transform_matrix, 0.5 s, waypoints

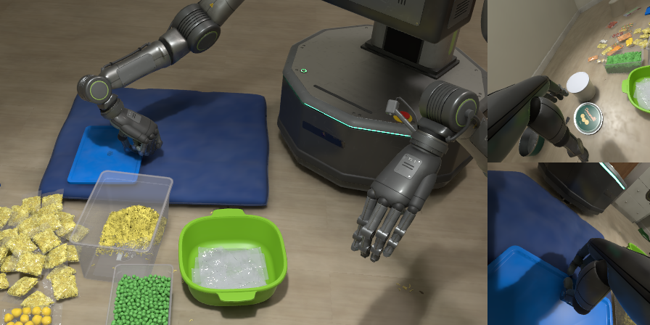R 577 -402 44, 1 -2 -100, -64 77 -2, 1, tips 21 41 128, 22 66 129, 8 53 75, -12 51 67, -26 50 61. L 659 380 356, 0 0 -100, -100 0 0, 114, tips 18 13 147, 25 -124 148, 5 -125 149, -15 -125 145, -33 -123 122. Camera 1468 729 1151, -60 -51 -62, -67 74 4
right matrix: -0.766 -0.642 0.014 0.577 -0.643 0.766 -0.019 -0.402 0.001 -0.024 -1.000 0.044; gripper: 0.001; thumb: 0.021 0.041 0.128; index: 0.022 0.066 0.129; middle: 0.008 0.053 0.075; ring: -0.012 0.051 0.067; little: -0.026 0.050 0.061
left matrix: -0.002 -1.000 -0.001 0.659 -1.000 0.002 0.003 0.380 -0.003 0.001 -1.000 0.356; gripper: 0.114; thumb: 0.018 0.013 0.147; index: 0.025 -0.124 0.148; middle: 0.005 -0.125 0.149; ring: -0.015 -0.125 0.145; little: -0.033 -0.123 0.122

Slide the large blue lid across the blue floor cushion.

right matrix: -0.828 -0.561 0.012 0.517 -0.561 0.828 -0.011 -0.336 -0.004 -0.016 -1.000 0.044; gripper: 0.000; thumb: 0.022 0.045 0.126; index: 0.022 0.062 0.128; middle: 0.008 0.052 0.077; ring: -0.012 0.050 0.068; little: -0.025 0.049 0.063
left matrix: -0.001 -1.000 0.000 0.659 -1.000 0.001 0.003 0.381 -0.003 0.000 -1.000 0.356; middle: 0.005 -0.124 0.149
